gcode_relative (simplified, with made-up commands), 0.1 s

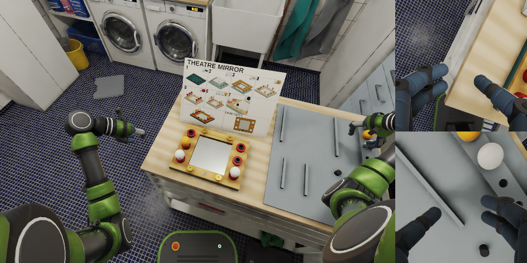R 509 -663 107, 11 -13 -99, -79 -62 0, 49, tips 0 -34 146, 12 32 146, -12 33 147. L 509 249 112, 28 -19 -94, 5 -98 21, 32, tips 0 25 146, 12 -24 147, -12 -24 146. Base. Head 0 57. Camera 103 -1 792, 54 0 -84, 0 -100 0

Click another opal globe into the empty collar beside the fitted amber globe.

T1 G91 G1 X1.9 Y-19.3 Z-1.2 A0.1 B-0.1 C-0.7 S49.3
T2 G91 G1 X0.0 Y0.0 Z0.0 A0.0 B0.0 C0.0 S31.7
